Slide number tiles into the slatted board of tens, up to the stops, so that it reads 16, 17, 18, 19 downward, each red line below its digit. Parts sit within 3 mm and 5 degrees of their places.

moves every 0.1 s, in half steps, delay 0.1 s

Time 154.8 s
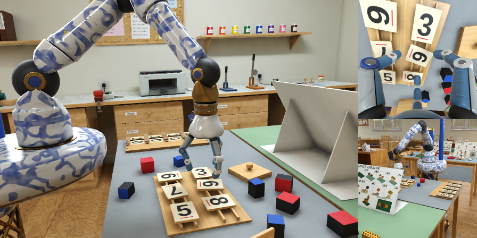C513 R515571409500600500599500486076t500454646i540523646m460523646e464454441

hold
R502510499
R502520499
R504534499
R504540499
R501538497
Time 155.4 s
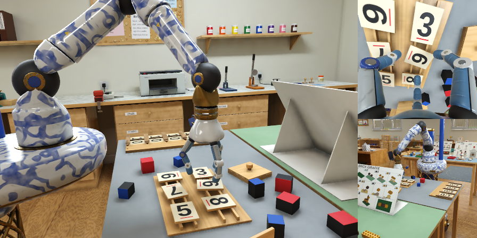C513 R515575409500600500599500486076t500454646i540523646m460523646e466456440

R499530498499500498500
R500522500
R501512502t500503500i498499500m502499500
R500506500t500505500i496498500m504497500
Rt500505500
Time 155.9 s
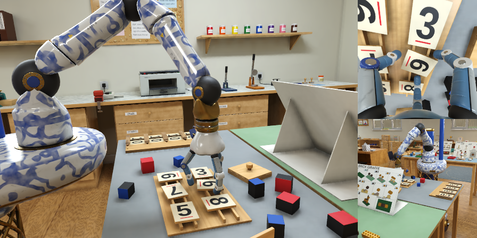C513 R516582409500600500599500486076t500454646i540523646m460523646e470460439

Rt500505500i496498500m504498500
Rt500505500i496498500m504498500
Rt500505500i496498500m504498500
Rt500505500i496498500m504498500
Rt500502500i500500501m500500501
